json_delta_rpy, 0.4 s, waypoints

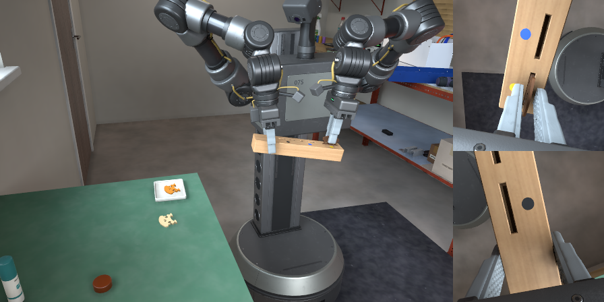R 399 -308 142, 3 14 -99, 98 -22 0, 50. L 431 -139 160, -2 -11 -99, -98 22 -1, 14. Camera 1206 -671 518, -87 26 -41, 27 96 2

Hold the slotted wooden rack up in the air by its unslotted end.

{"right": {"position": {"x": -0.8, "y": 0.5, "z": 1.2}, "rotation": {"roll": 0.0, "pitch": -0.1, "yaw": -0.2}, "grip": 0.36}, "left": {"position": {"x": 1.4, "y": 4.8, "z": 25.0}, "rotation": {"roll": -0.3, "pitch": 0.2, "yaw": -0.4}, "grip": 0.20}}
